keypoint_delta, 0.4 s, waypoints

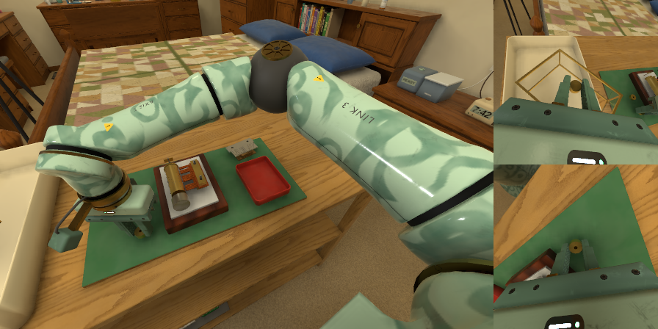R -223 392 198, 0 100 0, -100 0 -2, 24. L -522 233 157, -7 57 82, 100 0 8, 21. Base. Head -31 45. Camera 1227, 0 71 71, 100 0 0

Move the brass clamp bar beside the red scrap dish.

R500508500515500500485500500 L499500500480500498522500501 B500500500 E503500
